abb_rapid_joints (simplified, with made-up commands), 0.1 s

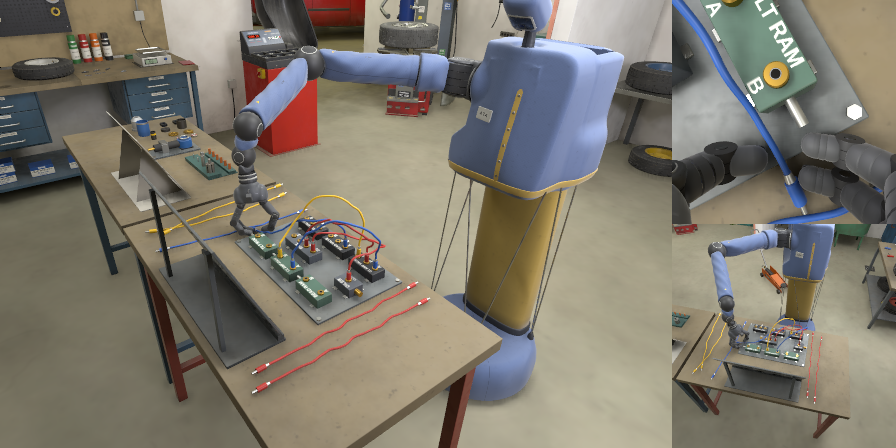R joints 98 42 -113 78 -63 19 162, 907 -340 13, 3 24 -97, 84 -54 -11, 26, tips 0 -25 159, 15 23 160, -15 24 160. Torso joints 690. Base. Camera 1507 855 830, -53 -68 -51, -79 61 1
MoveAbsJ [97.8,42.4,-113.5,77.7,-63.0,19.3,161.5], v10, fine, tool0;
g_MoveTo 26.2;
Set_thumb [0.0,-25.1,158.9];
Set_index [15.2,23.4,160.2];
Set_middle [-15.2,23.7,160.2];
Set_torso [689.7];
Set_base [0.0,0.0,0.0];

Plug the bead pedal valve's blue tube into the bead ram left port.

g_MoveTo 22.5;
Set_thumb [0.0,-22.1,158.9];
Set_index [15.2,19.4,160.2];
Set_middle [-15.2,19.7,160.2];
